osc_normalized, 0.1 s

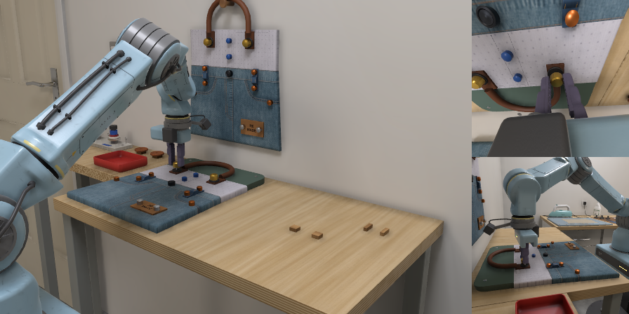R 648 212 48, 0 0 -100, -12 99 0, 19. Camera -172 -667 393, 74 62 -27, 64 -77 -1

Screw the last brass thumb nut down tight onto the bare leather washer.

[-0.001, 0.000, -0.011, 0.000, 0.000, 0.000, 1.00]
